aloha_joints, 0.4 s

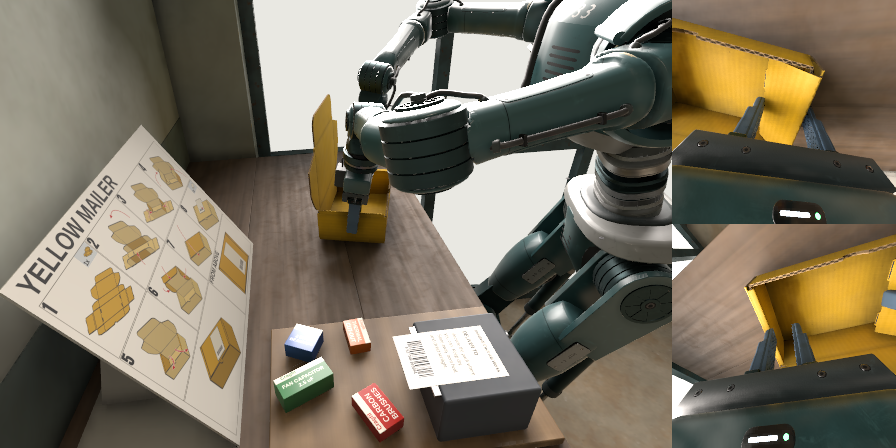R joints 92 28 -108 101 -98 71 -107, 459 -88 896, 12 1 -99, -4 100 0, 24. L joints 81 32 -99 103 -107 72 -102, 447 89 867, 12 -7 -99, -6 100 -8, 53. Torso joints 412. Base. Camera 314 782 1296, 20 -82 -53, -97 -22 -3
[1.406, 0.563, -1.736, 1.799, -1.862, 1.256, -1.787, 0.48, 1.604, 0.486, -1.884, 1.759, -1.715, 1.236, -1.875, 0.22, 0.412, 0.000, 0.000, 0.000]

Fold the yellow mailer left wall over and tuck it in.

[1.409, 0.521, -1.765, 1.762, -1.874, 1.310, -1.779, 0.47, 1.584, 0.492, -1.894, 1.753, -1.724, 1.214, -1.882, 0.22, 0.411, 0.000, 0.000, 0.000]
